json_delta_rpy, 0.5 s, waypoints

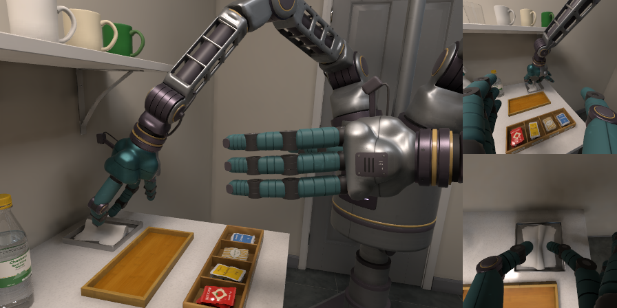R 935 -219 975, 35 -35 -87, -72 -70 -1, 33, tips 0 -32 232, 37 165 206, 0 29 235, -37 164 207. L 700 176 1200, 42 -90 -13, -91 -42 -1, 202, tips 0 120 232, 37 -117 234, 0 -117 234, -37 -117 234. Camera 1067 607 1320, -52 -83 -21, -85 53 4

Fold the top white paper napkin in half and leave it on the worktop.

{"right": {"position": {"x": 0.2, "y": -0.4, "z": -29.9}, "rotation": {"roll": -0.1, "pitch": 0.1, "yaw": 0.0}, "thumb": {"thumb_x": 0.0, "thumb_y": 0.5, "thumb_z": 0.2}, "index": {"index_x": 0.0, "index_y": -0.1, "index_z": 0.1}, "middle": {"middle_x": 0.0, "middle_y": 0.6, "middle_z": -0.3}, "ring": {"ring_x": 0.0, "ring_y": 0.0, "ring_z": 0.2}}, "left": {"position": {"x": 0.2, "y": 0.0, "z": -0.1}, "rotation": {"roll": 0.1, "pitch": -0.1, "yaw": 0.0}}}
